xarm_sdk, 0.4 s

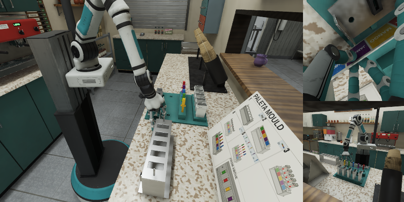R 477 -218 45, 35 8 -93, 93 -19 33, 1, tips 0 -5 142, 93 -30 144, 6 9 145, -6 9 145, -93 -30 143. Base. Camera 404 -874 561, 3 84 -54, 100 -4 0
arm.set_servo_cartesian([476.8, -217.8, 45.4, 160.7, -8.1, 81.1])
arm.set_gripper_position(6)
arm.move_thumb(0.0, -4.6, 141.5)
arm.move_index(92.6, -29.9, 144.0)
arm.move_middle(6.2, 8.8, 144.7)
arm.move_ring(-5.5, 8.9, 144.7)
arm.move_little(-93.0, -29.9, 143.3)
base.move(0.0, 0.0, 0.0)

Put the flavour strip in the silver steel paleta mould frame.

arm.set_servo_cartesian([483.5, -219.3, 55.0, 160.8, -8.1, 81.2])
arm.set_gripper_position(0)
arm.move_thumb(0.0, 5.8, 133.9)
arm.move_index(89.4, -28.4, 145.2)
arm.move_middle(-3.0, -3.5, 135.0)
arm.move_ring(3.1, -4.2, 134.7)
arm.move_little(-89.1, -28.9, 145.3)
base.move(0.0, 0.1, 0.0)
